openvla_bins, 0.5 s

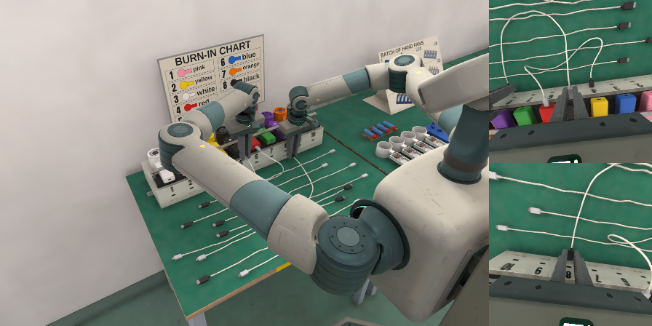R 191 -39 1328, -1 72 70, -87 34 -36, 16. L 2 -28 1209, 0 72 70, -87 35 -36, 12. Base. Camera 1657, -5 -78 -62

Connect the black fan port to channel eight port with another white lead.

127 127 129 128 128 128 0 127 127 130 128 128 128 0 128 128 128
